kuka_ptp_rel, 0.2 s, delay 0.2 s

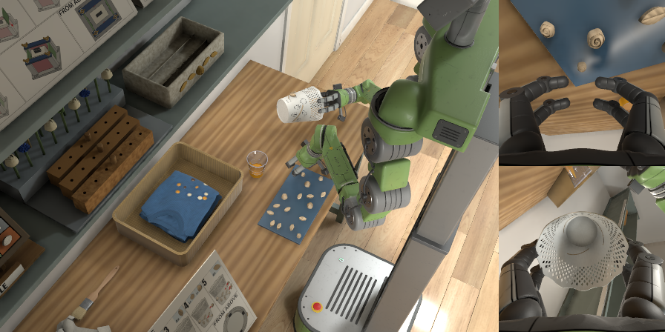R joints 50 -3 24 39 140 -135 -122, 437 -246 161, 57 81 14, -70 40 59, 112, tips 18 -65 147, 18 64 147, -18 64 147, -18 -62 147. L joints -45 -16 21 88 18 -88 -42, 378 -58 42, 32 -14 -94, 41 91 0, 34, tips 18 25 130, 18 -25 130, -18 -25 131, -18 25 131. Torso joints 838. Base. Camera -22 1138 1606, 28 -55 -78, -87 -49 3

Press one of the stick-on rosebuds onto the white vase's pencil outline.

R: GRIP(97.0)
L: PTP_REL {A1 0.18, A2 0.22, A3 0.10, A4 -0.34, A5 0.58, A6 -0.63, A7 0.04}
L: GRIP(34.4)
